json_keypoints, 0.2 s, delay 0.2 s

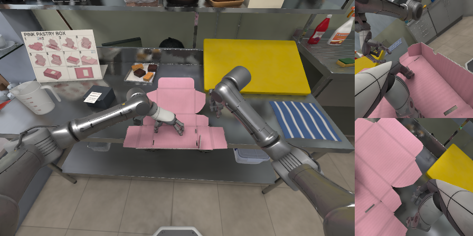R 648 -185 930, -24 -3 -97, 96 11 -24, 40, tips 14 23 134, 25 79 135, 7 79 135, -10 44 71. L 574 46 866, 1 -3 -100, 1 100 -3, 104, tips 9 8 133, 26 -112 135, 7 -113 135, -11 -43 71. Base. Head 0 49. Camera 131 1 1477, 66 0 -75, 0 -100 0
{"right": {"points": [676.6, -181.3, 1046.5, 619.6, -188.2, 937.0, 676.9, -181.4, 922.8], "thumb": [14.0, 23.0, 134.1], "index": [25.5, 78.6, 135.5], "middle": [6.6, 78.8, 135.4], "ring": [-10.3, 43.6, 71.1]}, "left": {"points": [572.6, 48.9, 986.2, 575.2, 107.7, 864.7, 573.4, -16.0, 867.8], "thumb": [9.1, 7.9, 133.0], "index": [25.8, -112.5, 134.8], "middle": [7.1, -112.9, 135.0], "ring": [-11.0, -43.2, 71.4]}, "base": [0.0, 0.0, 0.000], "head": [0.001, 0.850]}

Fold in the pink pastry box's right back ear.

{"right": {"points": [679.3, -159.9, 1003.4, 618.0, -167.2, 896.3, 675.0, -160.2, 879.8], "thumb": [14.3, 22.7, 134.1], "index": [25.3, 78.1, 135.8], "middle": [7.3, 78.4, 135.3], "ring": [-10.3, 43.6, 71.2]}, "left": {"points": [572.1, 43.5, 971.2, 573.1, 108.1, 853.3, 571.1, -13.4, 849.3], "thumb": [9.8, 6.0, 133.5], "index": [25.8, -112.5, 135.1], "middle": [6.0, -111.2, 137.2], "ring": [-11.1, -43.8, 71.1]}, "base": [-0.1, 0.1, 0.000], "head": [0.004, 0.850]}
